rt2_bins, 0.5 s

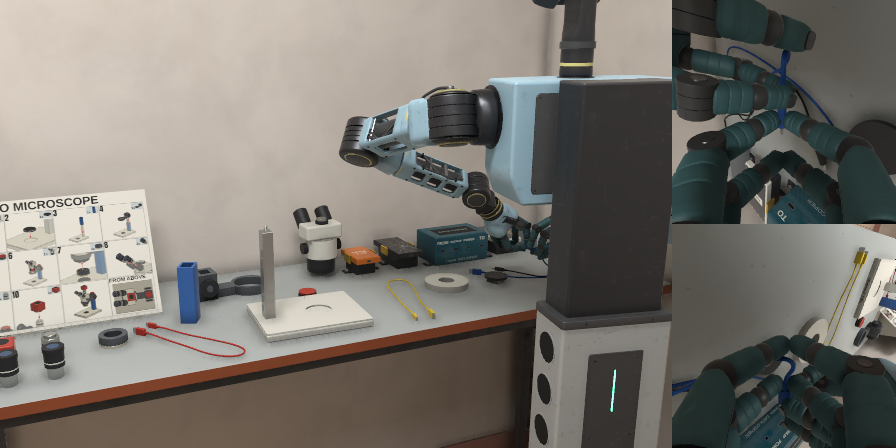R 343 -89 96, 1 74 -67, -23 65 72, 0, tips 18 -3 131, 19 11 131, -19 10 131, -19 -9 131. L 395 -61 103, 29 -65 -70, -22 67 -71, 0, tips 18 6 131, 19 -10 131, -19 -6 130, -19 4 130. Base. Camera -1223 687 607, 95 -17 -25, -17 -98 -1

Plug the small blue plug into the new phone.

0 128 128 128 128 128 128 254 128 128 128 128 128 128 128 128 128 128 128 128 128 128 128 128 128 128 255 128 138 133 128 113 137 128 116 135 128 141 136 128 128 128
